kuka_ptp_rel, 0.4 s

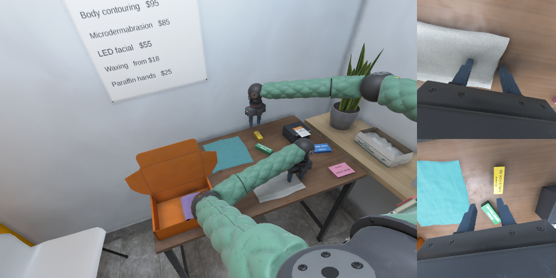R joints 75 33 -88 76 79 -81 41, 924 -196 142, 0 0 -100, 4 -100 0, 42. L joints 50 8 -84 97 49 -95 76, 566 -211 13, 1 2 -100, -15 -99 -2, 55. Torso joints 811. Base. Camera 100 354 856, 74 -22 -64, -38 -92 -12

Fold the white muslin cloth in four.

L: PTP_REL {A1 -0.01, A2 0.44, A3 0.13, A4 0.43, A5 -0.01, A6 0.20, A7 -0.18}
L: GRIP(42.7)
